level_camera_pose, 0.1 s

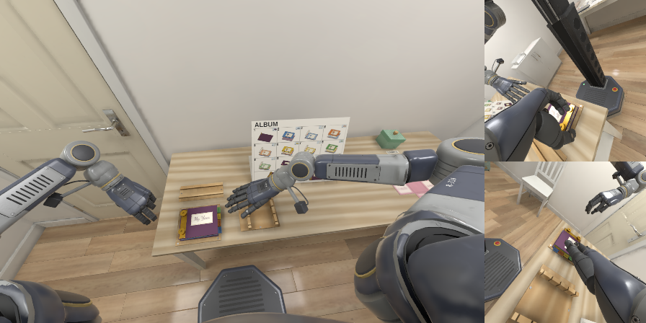R 54 556 242, 1 100 0, -99 1 -12, 29, tips 56 104 75, 27 143 97, 4 153 102, -18 145 97, -40 123 85. L -317 513 198, 0 100 0, -86 0 50, 36, tips 15 -22 124, 24 -72 125, 7 -73 125, -10 -40 66, -21 -39 60. Base. Camera 674, 0 77 63, 100 0 0
R514639311501600500401501488029t500500500i500500500m500500500r500500500l500500500 L421628299500600500414500550036t500500500i500500500m500500500r500500500l500500500 B500500500

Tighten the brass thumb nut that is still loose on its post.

R514639310501600500401501488029m500500501 Ll501500499
